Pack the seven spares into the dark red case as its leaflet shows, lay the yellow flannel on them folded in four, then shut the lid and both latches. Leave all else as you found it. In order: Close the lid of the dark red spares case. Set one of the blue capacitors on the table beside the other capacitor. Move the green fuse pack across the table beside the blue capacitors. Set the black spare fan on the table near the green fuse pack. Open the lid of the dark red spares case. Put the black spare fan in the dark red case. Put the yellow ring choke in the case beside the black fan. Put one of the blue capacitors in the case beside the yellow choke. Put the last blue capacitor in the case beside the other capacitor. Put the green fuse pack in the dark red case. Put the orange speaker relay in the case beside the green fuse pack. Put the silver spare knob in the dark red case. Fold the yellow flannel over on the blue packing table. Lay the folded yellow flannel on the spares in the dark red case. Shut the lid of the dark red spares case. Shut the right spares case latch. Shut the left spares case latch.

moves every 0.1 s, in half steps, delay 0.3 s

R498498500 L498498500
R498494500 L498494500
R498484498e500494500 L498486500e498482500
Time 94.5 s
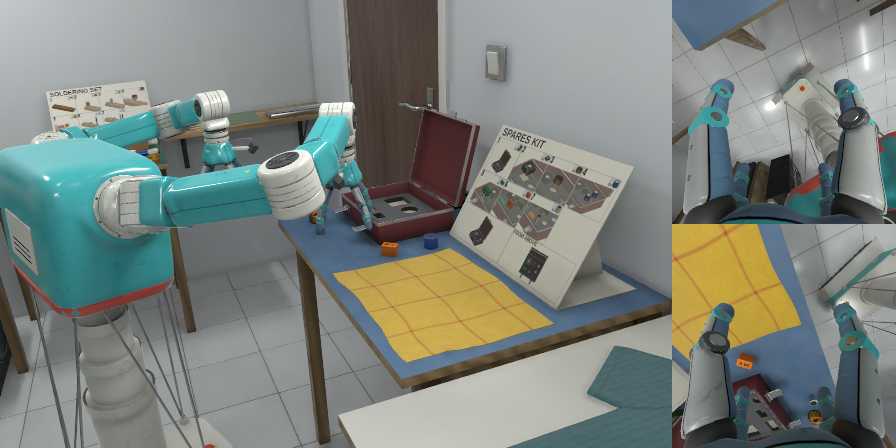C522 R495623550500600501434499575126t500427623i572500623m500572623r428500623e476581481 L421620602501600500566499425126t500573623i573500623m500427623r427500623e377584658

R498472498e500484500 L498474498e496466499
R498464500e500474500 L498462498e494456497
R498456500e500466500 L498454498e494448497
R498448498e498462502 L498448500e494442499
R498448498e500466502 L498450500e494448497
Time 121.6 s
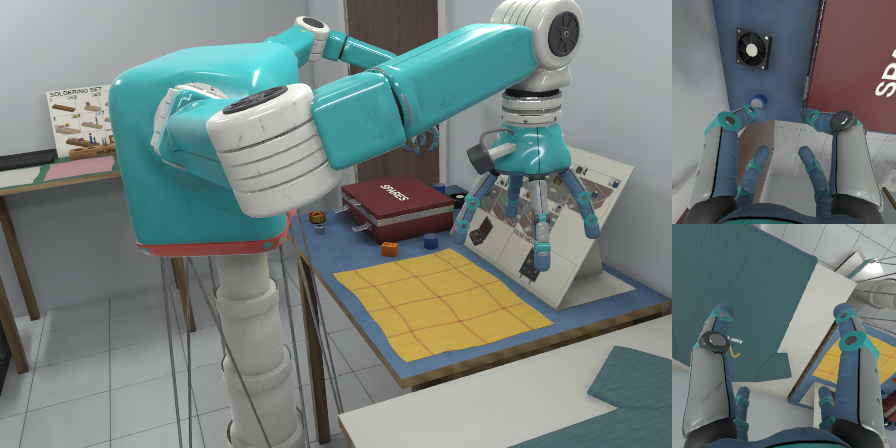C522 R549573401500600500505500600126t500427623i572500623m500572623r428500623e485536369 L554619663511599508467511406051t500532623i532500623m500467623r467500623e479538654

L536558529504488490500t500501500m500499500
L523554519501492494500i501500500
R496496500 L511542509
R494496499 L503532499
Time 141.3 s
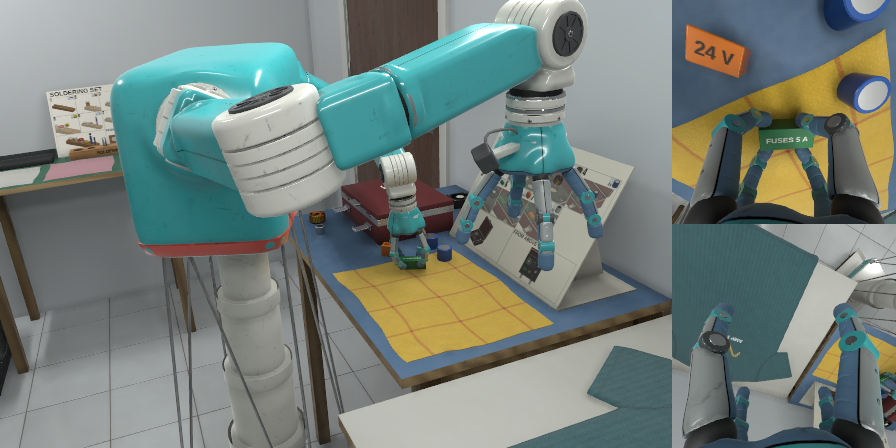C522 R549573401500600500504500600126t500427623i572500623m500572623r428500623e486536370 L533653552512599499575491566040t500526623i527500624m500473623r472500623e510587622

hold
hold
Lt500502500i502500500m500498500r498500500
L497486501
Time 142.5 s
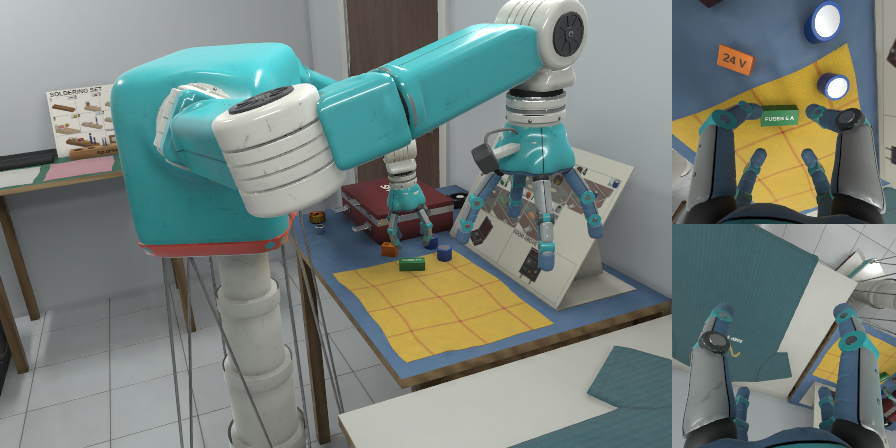C522 R549573401500600500504500600126t500427623i572500623m500572623r428500623e486536370 L534637554512599499575491566068t500541623i541500624m500460624r460500623e512581625

L545492596497468501500
L545498596497466501500
L545498596498464499500
L542498592498464499500
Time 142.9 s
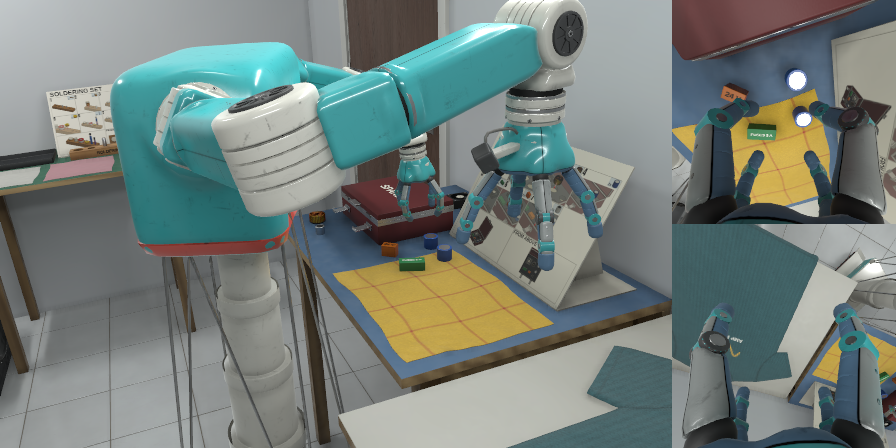C522 R549573401500600500504500600126t500427623i572500623m500572623r428500623e486536370 L542629571512599500563493577074t500544623i544500624m500457623r457500623e507569636

L542498589498464499500
L542498589497462498500
L542498589497462498500
L542498592497464501500
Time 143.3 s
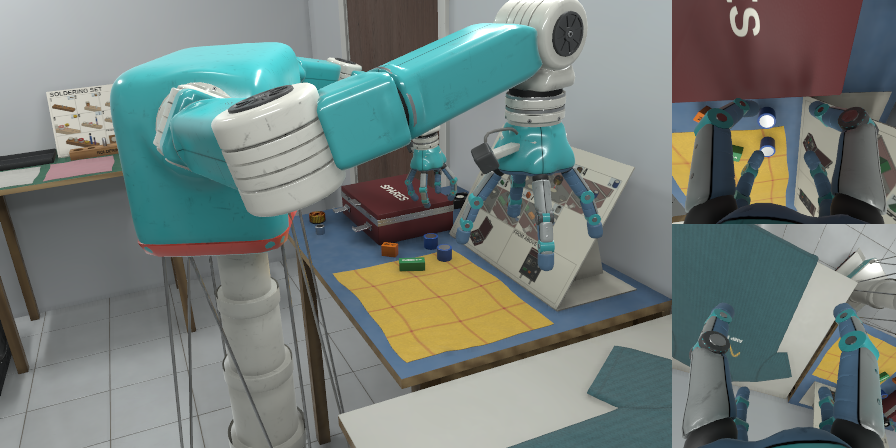C522 R549573401500600500504500600126t500427623i572500623m500572623r428500623e486536370 L552629592512599501540495591074t500544623i544500624m500457623r456500623e498563644

L543498590497464501500
L544498593498464499500
L545498596498466499500
L546496597498468499500
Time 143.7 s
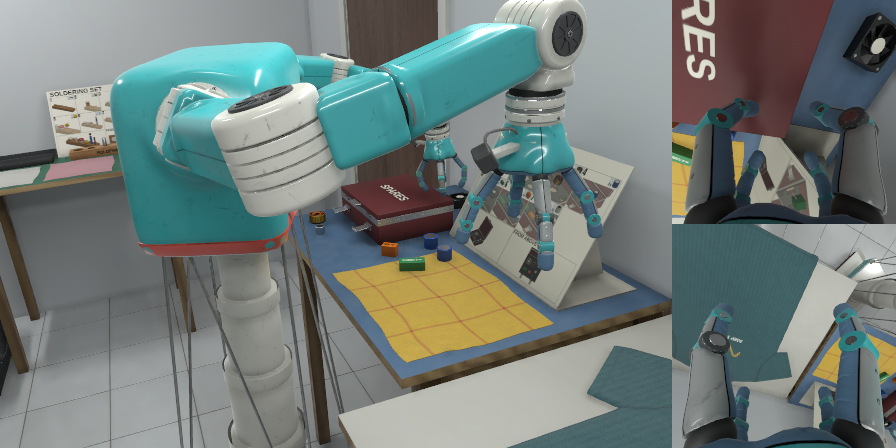C522 R549573401500600500504500600126t500427623i572500623m500572623r428500623e486536370 L562629612511599501513498599074t500544623i544500624m500457623r456500623e494560647

L546500597499470497500
L543512590499480497500
L538526580501490498500
L526540556
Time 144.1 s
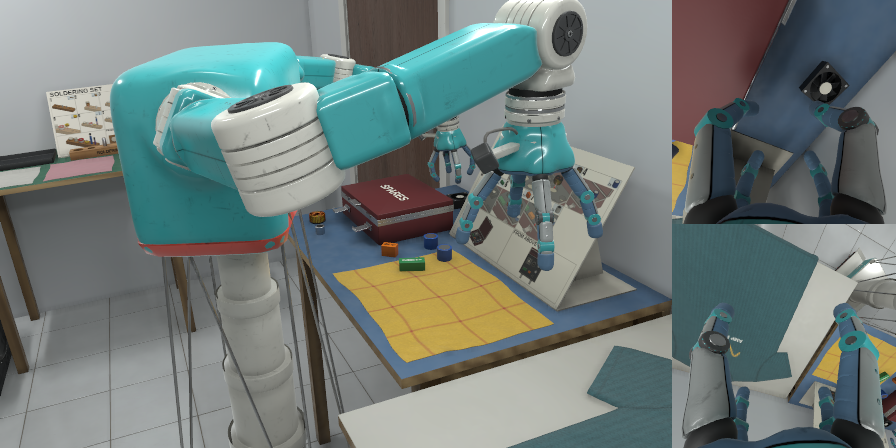C522 R549573401500600500504500600126t500427623i572500623m500572623r428500623e486536370 L571629633511599502487500599074t500544623i544500624m500457623r456500623e495560647

L515550533
L505548515
L500538504
L497520501
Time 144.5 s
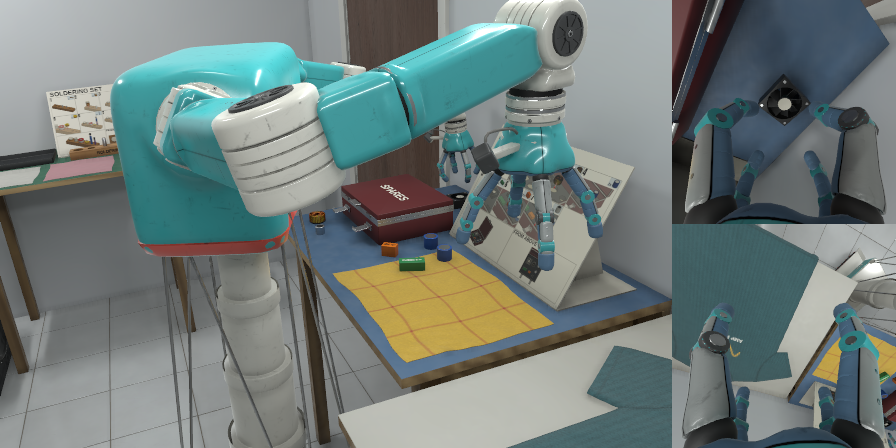C522 R549573401500600500504500600126t500427623i572500623m500572623r428500623e486536370 L579637648512599502480500598074t500544623i544500624m500457623r456500623e501565642

L497504501
hold
hold
L496510500
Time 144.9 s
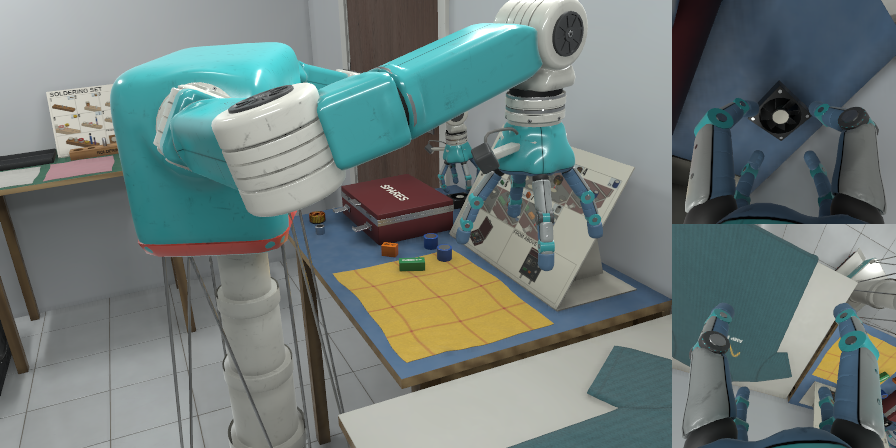C522 R549573401500600500504500600126t500427623i572500623m500572623r428500623e486536370 L579644649512599503480500598074t500544623i544500624m500457623r456500623e503570638

L492522498498498499500
L492530498
L496530500
L496526500
L497520501t500496500i496500500m500504500r504500500
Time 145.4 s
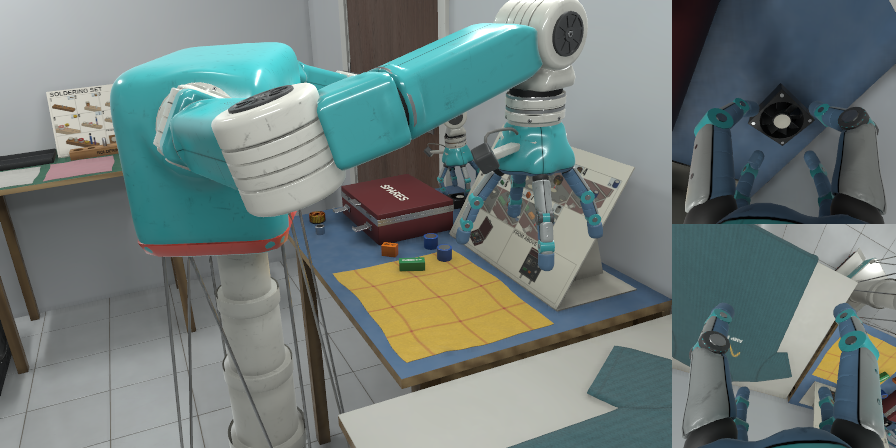C522 R549573401500600500504500600126t500427623i572500623m500572623r428500623e486536370 L578647649512599503480500598074t500544623i544500624m500457623r456500623e503571638

L499510502t500488500i488500500m500512500r512500500
L500504500t500488500r512500500
Lt500488500i488500500m500512500r512500500
L498498499t500499499i496500498m500504498r503500499
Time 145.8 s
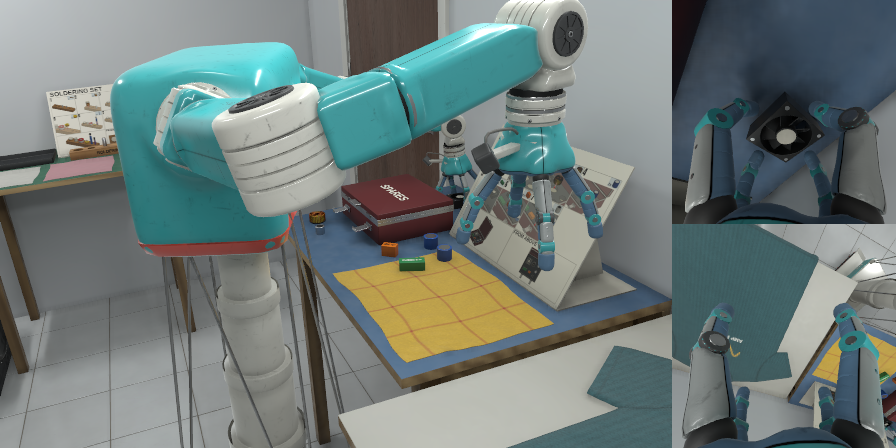C522 R549573401500600500504500600126t500427623i572500623m500572623r428500623e486536370 L578653649512599502480500598073t500543623i543500624m500457623r457500623e504574636

Lt500494498i490500497m500510497r510500497
Lt500489496i484500494m500517494r516500494
L498494499m500516495r516500495
L498478499t500490497
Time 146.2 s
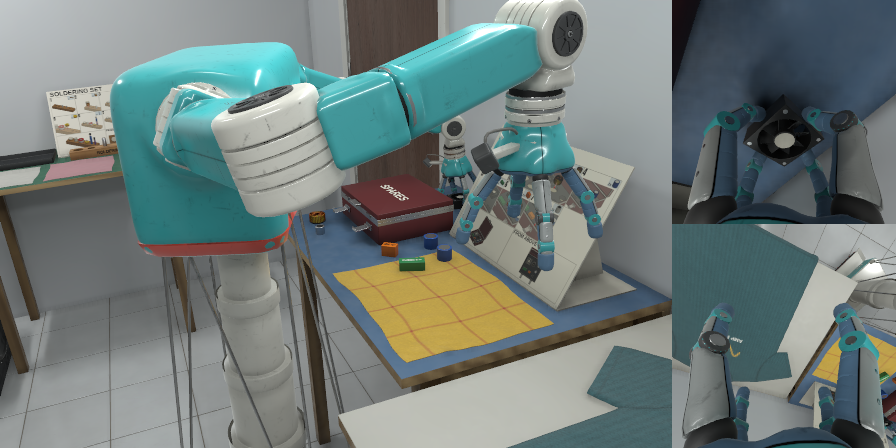C522 R549573401500600500504500600126t500427623i572500623m500572623r428500623e486536370 L578654649512599502480500598057t500535623i535500624m500465624r464500624e504575636

L497458501
L499432502500500500500
L498412499
L495402490
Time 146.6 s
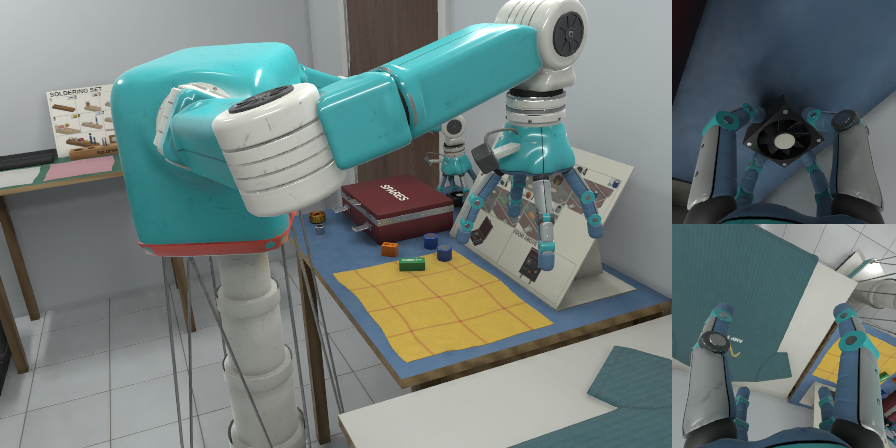C522 R549573401500600500504500600126t500427623i572500623m500572623r428500623e486536370 L578651649512599502480500598055t500534623i534500623m500466623r465500623e504574637

L489404477500502500500
L475430449499508502500
L461460422499516502500
L453484408499520502500
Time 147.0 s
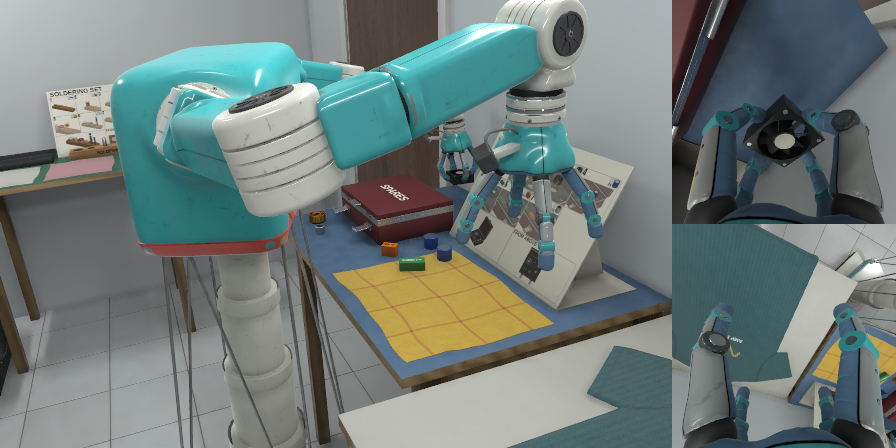C522 R549573401500600500504500600126t500427623i572500623m500572623r428500623e486536370 L577633647512599503480500598055t500534623i534500623m500466623r465500623e500565643

L453494405499522502500
L452498402499524502500e491490506
L454498403499524502500
L454498403499526502500
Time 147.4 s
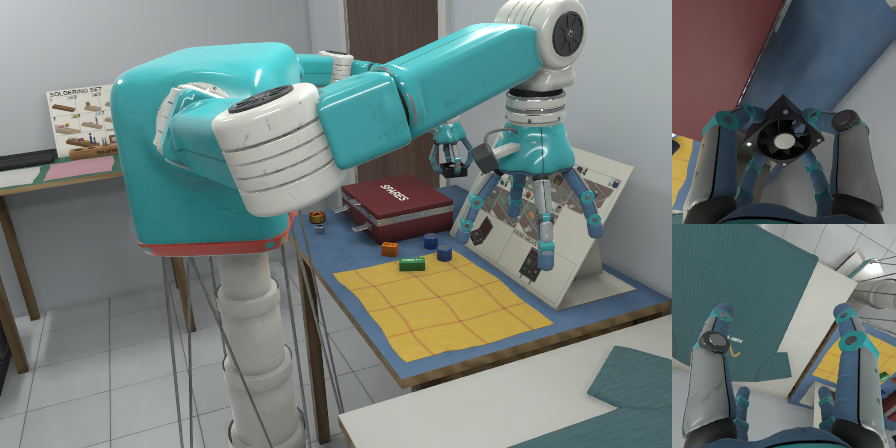C522 R549573401500600500504500600126t500427623i572500623m500572623r428500623e486536370 L569625630512599501492500600055t500534623i534500623m500466623r465500623e494558648

L452498402499528502500
L451498404498526499500
L450496406498526499500
L442496410499526502500
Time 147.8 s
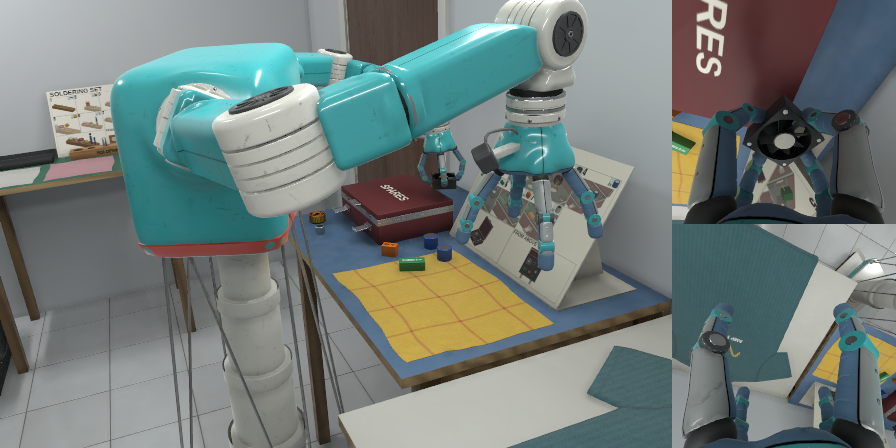C522 R549573401500600500504500600126t500427623i572500623m500572623r428500623e486537370 L559626609511599499511499599055t500534623i534500623m500466623r465500623e493557648

L436496416499526502500
L432498420500526500500
L428498423498526499500
L426496422498524499500
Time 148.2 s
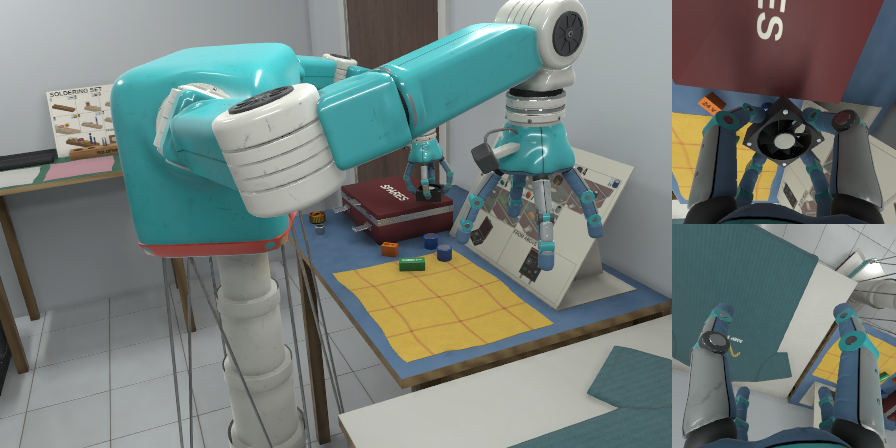C522 R549573401500600500504500600126t500427623i572500623m500572623r428500623e486537370 L548625589511599497530500595055t500534623i534500623m500466623r465500623e496561646

L425496423500522500500e529528471
L427496424500520500500
L427498424499516502500
L427500424499508502500
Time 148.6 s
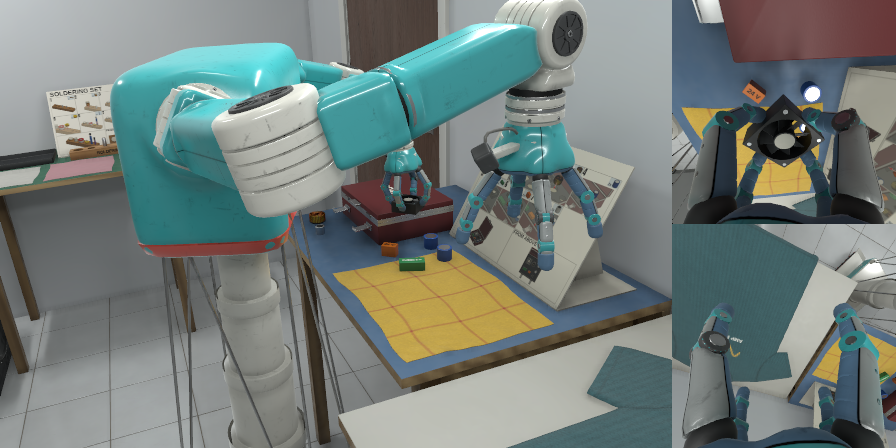C522 R549573401500600500504500600126t500427623i572500623m500572623r428500623e486537370 L532625571511599494548500588055t500534623i534500623m500466623r465500623e499566643

L428504425
L440530437
L456560454e502562452
L474576474e484550476
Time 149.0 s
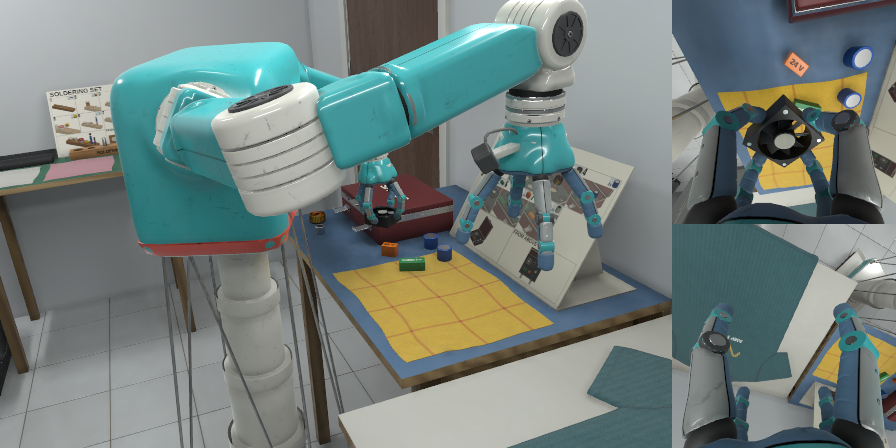C522 R549573401500600500504500600126t500427623i572500623m500572623r428500623e486536369 L516626554510599493556500583055t500534623i534500623m500466623r465500623e507576633

L489578491e474538496
L497570501i485501496m499515496r515501496e474526505
L499556502e479520504
L498540499e486514501
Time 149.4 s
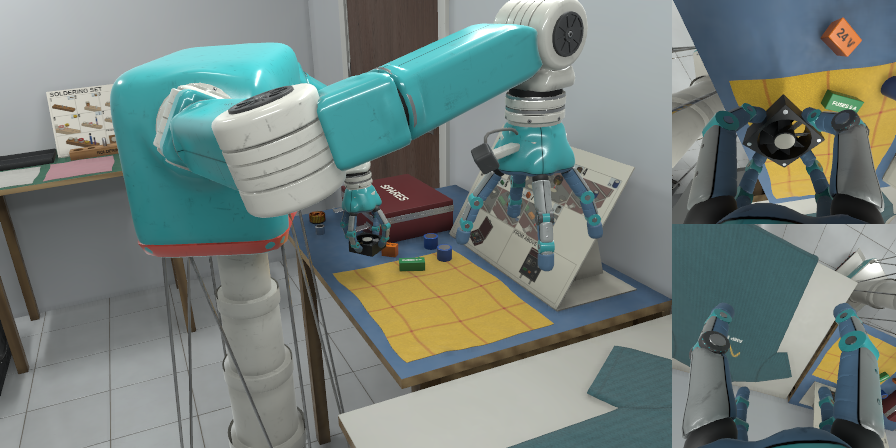C522 R549573401500600500504500600126t500427623i572500623m500572623r428500623e486536370 L509640546510599493555500583055t500534623i534500623m500466623r465500623e509589622

L498526499
L499512502
hold
hold
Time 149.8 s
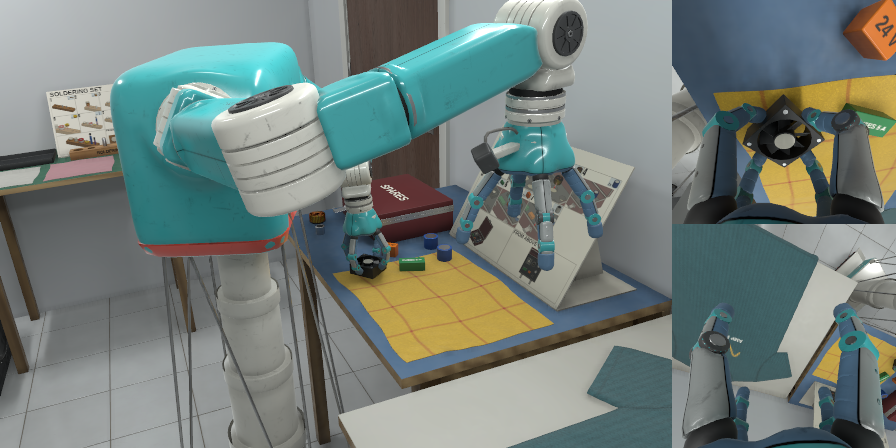C522 R549573401500600500504500600126t500427623i572500623m500572623r428500623e486536370 L508651546510599493555500583055t500534623i534500623m500466623r465500623e504594622

hold
Lt500495498i493501498m500508498r508501498
Lt500501500i499500500m500501500r501500500
Lt500501500i501500500m500499500r499500500
Lt500502500i502500500m500497500r497500500
Lt500503500i503500500m500496500r496500500
Lt500506500i506500500m500494500r494500500
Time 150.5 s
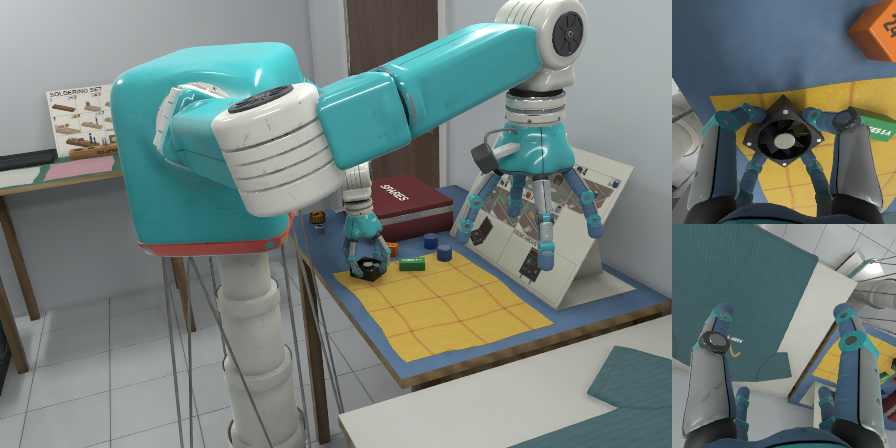C522 R549573401500600500504500600126t500427623i572500623m500572623r428500623e486536370 L508653546510599493555500583058t500536623i535500623m500465623r464500623e503594622

hold
Lr497500500
hold
hold
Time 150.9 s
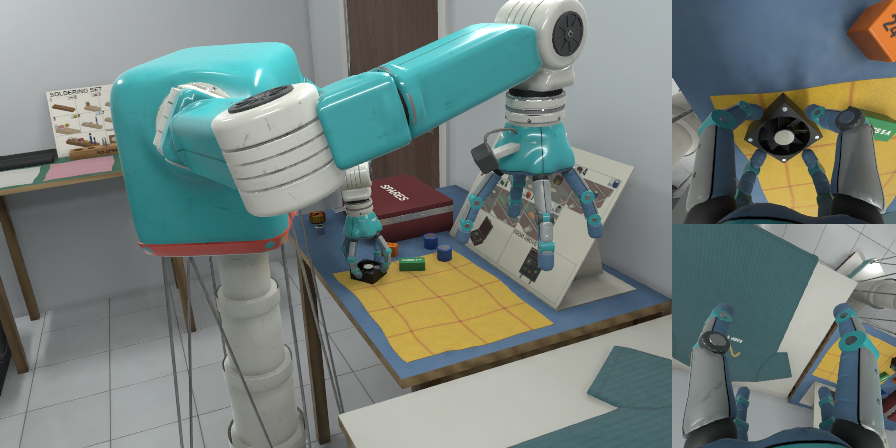C522 R549573401500600500504500600126t500427623i572500623m500572623r428500623e486536370 L509652546510599493555500583067t500540623i539500623m500460623r460500623e503594622

L500492500t500502500i503500500m500498500r498500500
L500480500
L498470499i502500500m500498500
L498464499
L502450501499502497500t500499500i498500500m500502500r502500500
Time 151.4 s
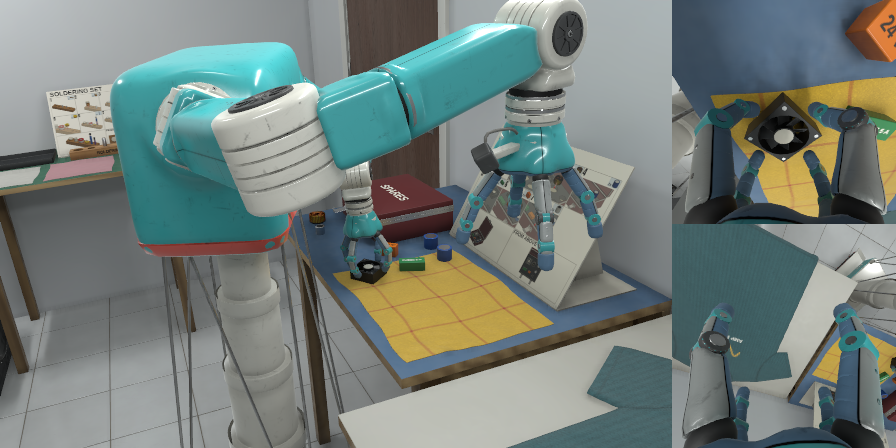C522 R549573401500600500504500600126t500427623i572500623m500572623r428500623e486536370 L509651546510599493555500583072t500543623i543500623m500457623r457500623e503594622

L504432505500502496500t500495499i492500499m500508499r508500499
L504436505500502496500t500497500i497500500m500503500r503500500
L507460504501502494500t500497500i496500500m500504500r504500500e518478502
L509480505501502494500t500492500i490500499m500510499r510500499
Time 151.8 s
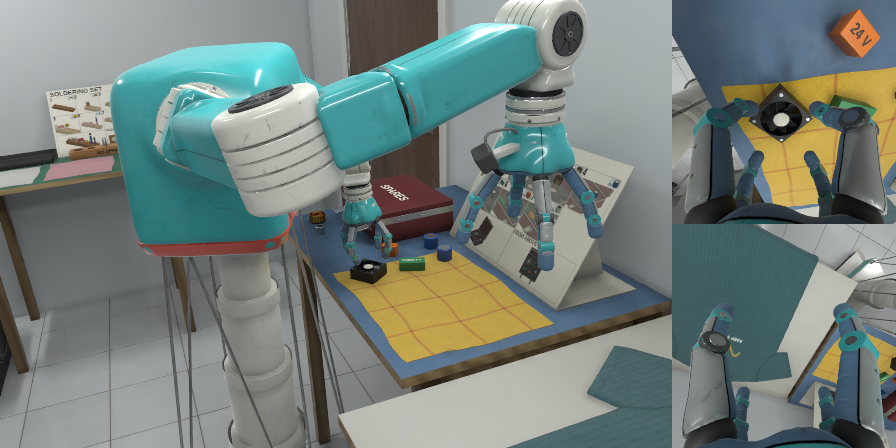C522 R549573401500600500504500600126t500427623i572500623m500572623r428500623e486536370 L509642546511599493556500583073t500543623i543500623m500457623r457500623e506592622

L507486507500502496500t500498500i497500500m500503500r503500500
L507484507500502496500i502500500m500498500r498500500
L507484507501504494500t500503501m500495501r495500501
L509484505501504494500
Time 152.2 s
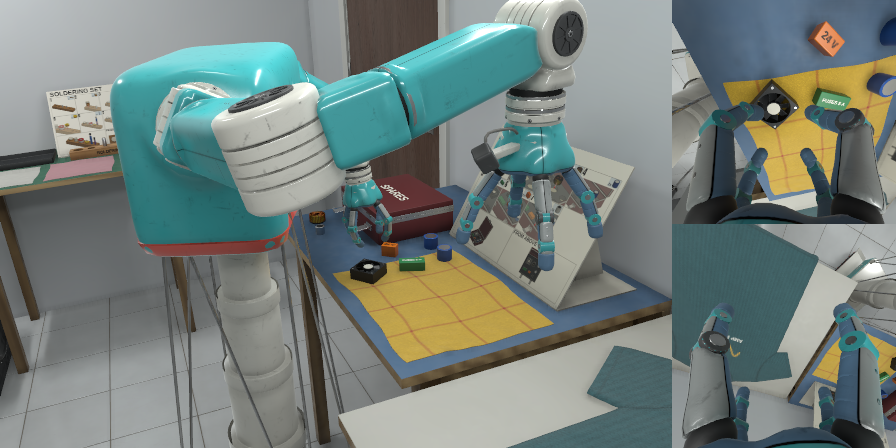C522 R549573401500600500504500600126t500427623i572500623m500572623r428500623e486536370 L511634547515599494557497582058t500536623i535500623m500465622r465500622e509587623

L509484505500502496500
L510482492498508492500e476540493
L510478483497512489500e421618468
L513482506501502491500e371654454
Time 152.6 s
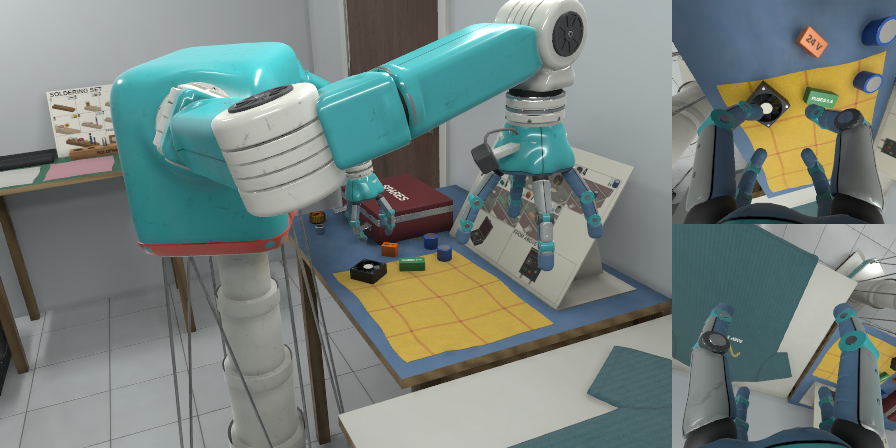C522 R549573401500600500504500600126t500427623i572500623m500572623r428500623e486536369 L513631548519598494559494581064t500539623i539500623m500462623r462500623e510585624

L531486538506500487500e374612467
L553486551507506476500e398568479
L565486554507512469500e401554477
L564488560508512468500e427522512
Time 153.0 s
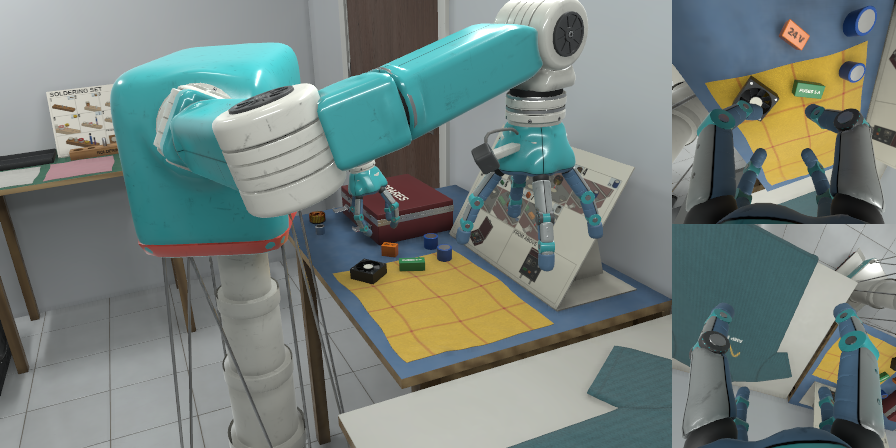C522 R549573401500600500504500600126t500427623i572500623m500572623r428500623e486536370 L516628549524597493561491579064t500539623i539500623m500461623r461500623e495604619

L556488570510512469500e453484553
L552488576509512470500e469450589
L543492576505508480500e473442586
L534492570505504489500e472450568
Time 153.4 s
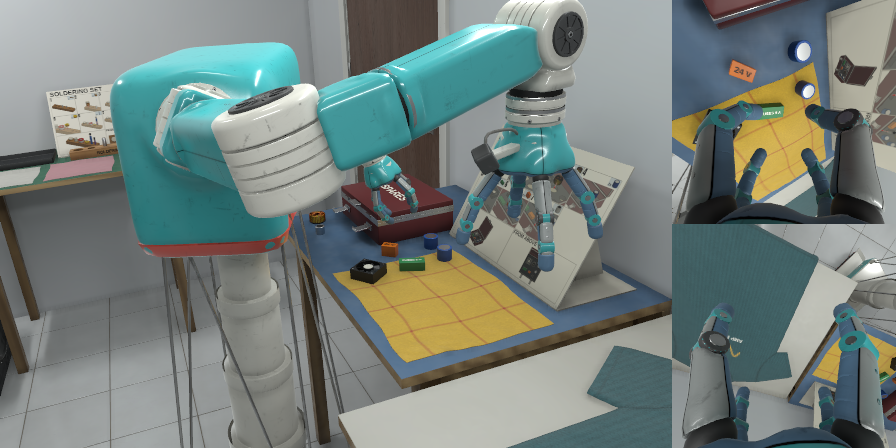C522 R549573401500600500504500600126t500427623i572500623m500572623r428500623e486536370 L530625562543590496564473572064t500539623i539500623m500461623r461500623e475615616

L526496561e473464544
L521502550
L513510532498500499500
L507514516
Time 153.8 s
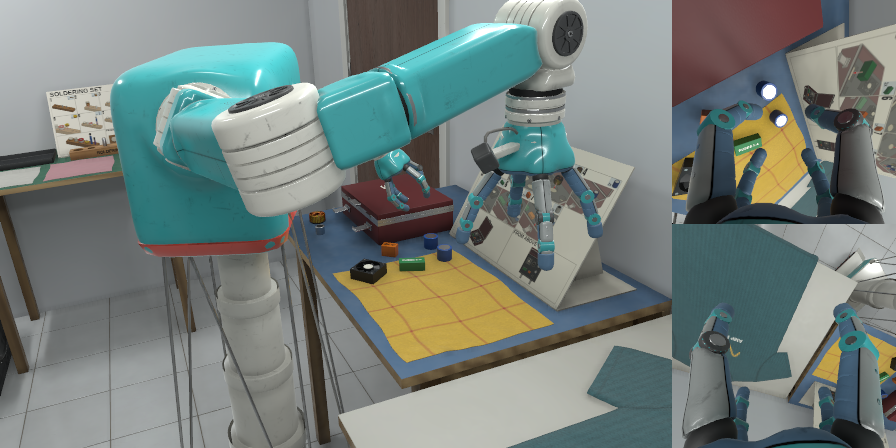C522 R549573401500600500504500600126t500427623i572500623m500572623r428500623e486536370 L539624579554584498563461567064t500539623i539500623m500461623r461500623e469604633

L500510507
hold
hold
hold
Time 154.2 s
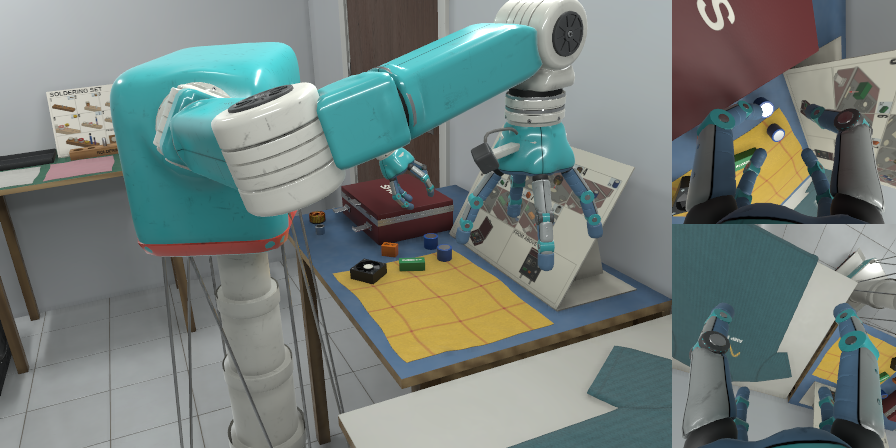C522 R549573401500600500504500600126t500427623i572500623m500572623r428500623e486536370 L542626585554584497563462568064t500539623i539500623m500461623r461500623e465601637

B500500503
B500500513
B499500530
R499498502 B499501546
R501496503 L498498503 B499502557
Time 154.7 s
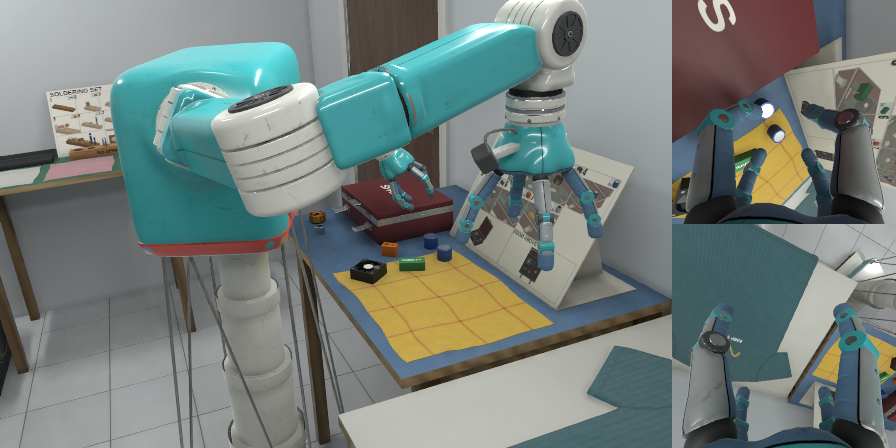C522 R549573401500600500504500600126t500427623i572500623m500572623r428500623e486536370 L541626585554584497563462568064t500539623i539500623m500461623r461500623e464601637

B498503566
R502498501 B498504571
B499506570
B499508563
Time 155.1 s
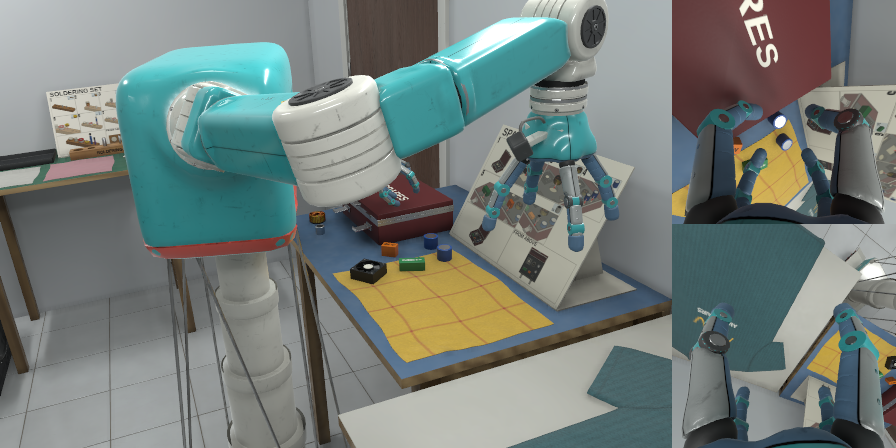C522 R561572413500600500493500600126t500427623i572500623m500572623r428500623e502536374 L531626595554584503555462574064t500539623i539500623m500461623r461500623e449600638

B499509555
B499510542
R499498498 B498512524
R499498498
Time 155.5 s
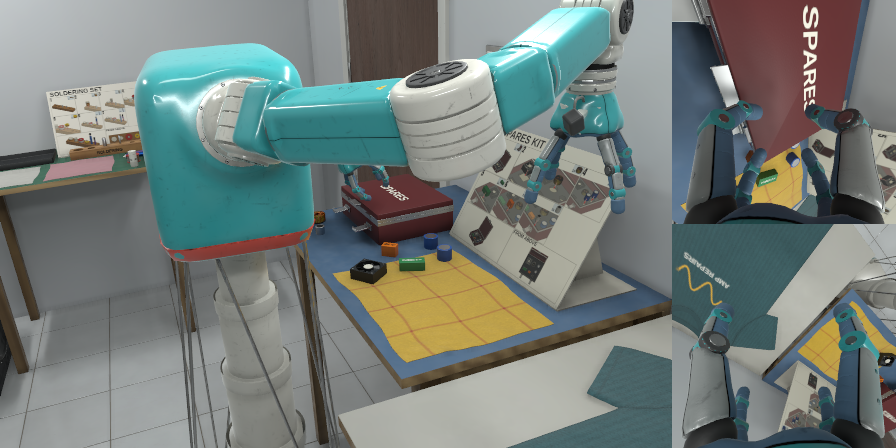C522 R578572436500600500473500596126t500427623i572500623m500572623r428500623e528536387 L513626609553584514539462584064t500539623i539500623m500461623r461500623e423600635

R496498495 L500496497
R495496496
hold
hold
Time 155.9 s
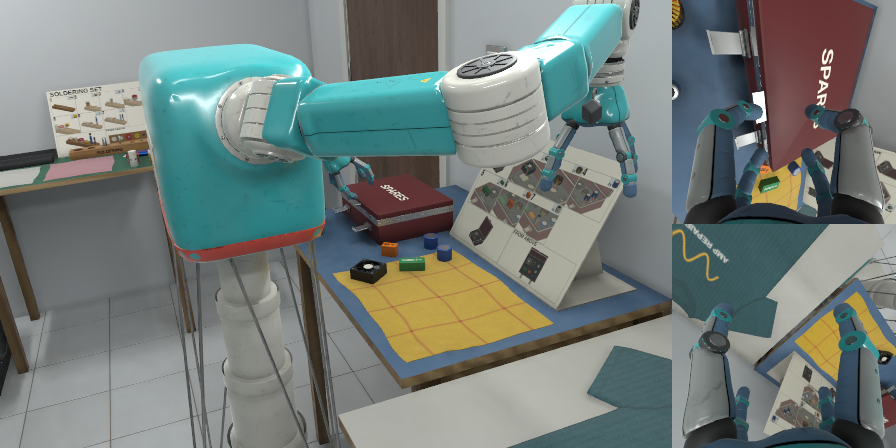C522 R584573446500600500465500594126t500427623i572500623m500572623r428500623e537536393 L505627613551584518532462587064t500539623i539500623m500461623r461500623e413600632

hold
hold
L496514498 B500500500
L496534498
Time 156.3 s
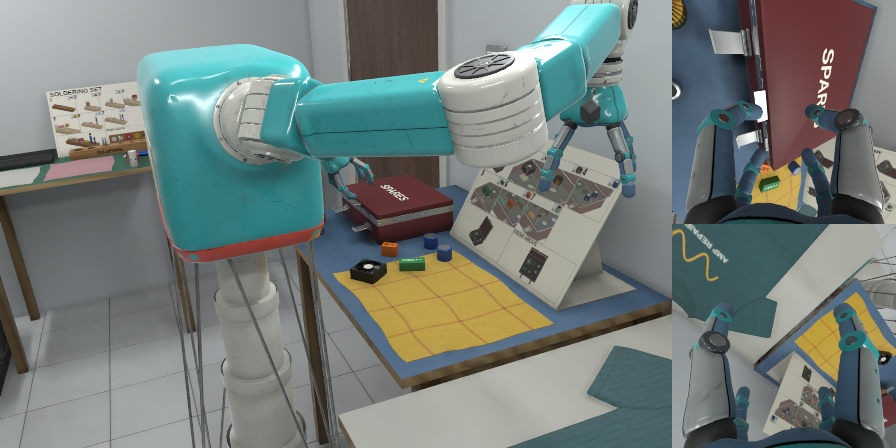C522 R583573446500600500465500594126t500427623i572500623m500572623r428500623e537536393 L505626613551584518532462587064t500539623i539500623m500461623r461500623e413601631

L503548500
L510548503
L517532507
L523508508
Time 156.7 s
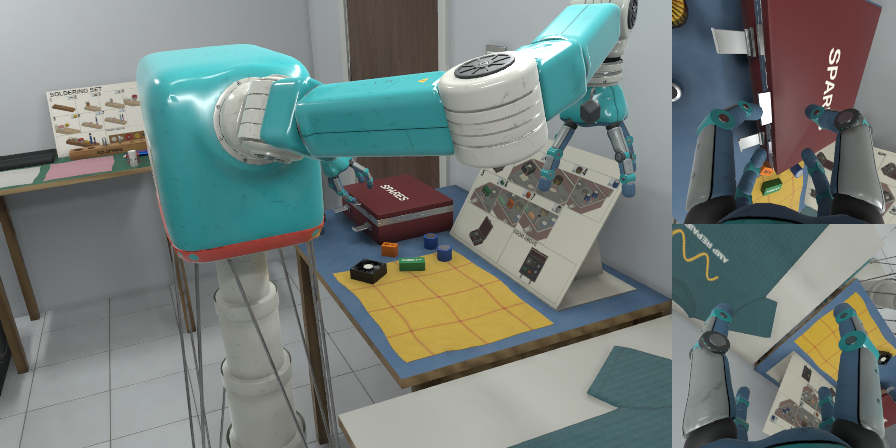C522 R583573446500600500465500594126t500427623i572500623m500572623r428500623e537536393 L504630613551584518532462587064t500539623i539500623m500461623r461500623e411602630

L519482506500498503500
L511456505499498506500
L511430505497500507500i497500501
L517414507499500508500
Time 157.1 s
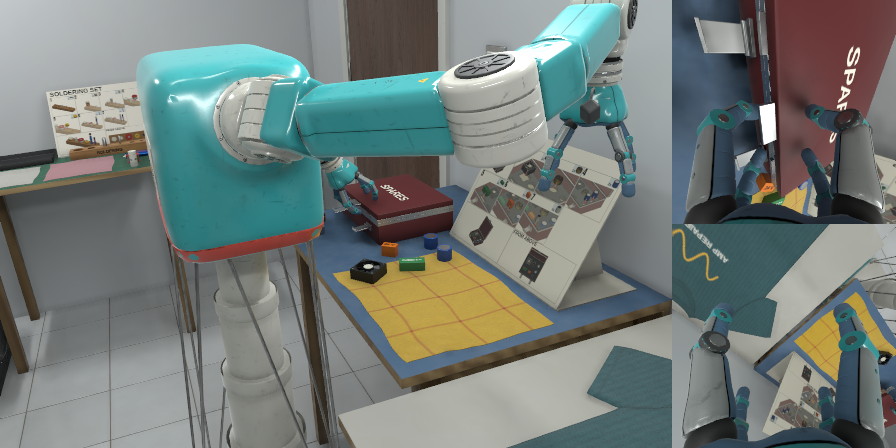C522 R583573446500600500465500594126t500427623i572500623m500572623r428500623e537536393 L508638614551584518532462587064t500539623i540500623m500461623r461500623e413604628

L528404512498500511500i496500500
L538402515497502512500e587444546
L546408519495502513500i496500500e590414556
L552414522494500516500i496500500e588394555
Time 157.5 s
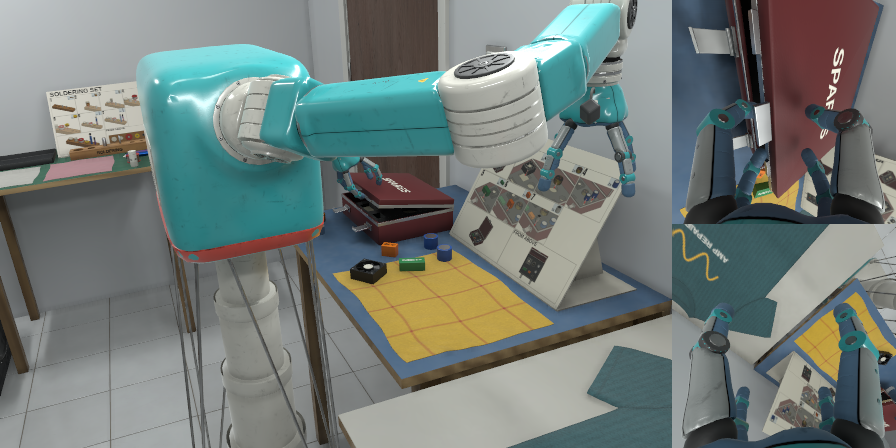C522 R583573446500600500465500594126t500427623i572500623m500572623r428500623e537536393 L511625615547587517533465588064t500539623i541500624m500461623r461500623e422601632

L559420524496500518500e586392542
L566426527494500516500i497500499e582404522
L574434528494500516500i498500499e579418507
L580442529494500516500e583420495
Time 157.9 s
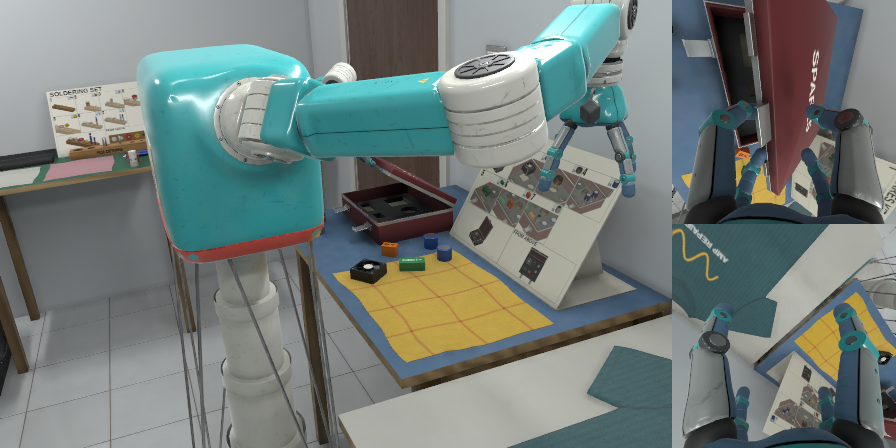C522 R583573446500600500465500594126t500427623i572500623m500572623r428500623e537536393 L520606618538592513537472589064t500539623i539500624m500461623r461500623e441585643

L584448531495500513500e580432485
L587456532495498511500i500500499e581450472
L588466533
L589474535502500499500i501500500
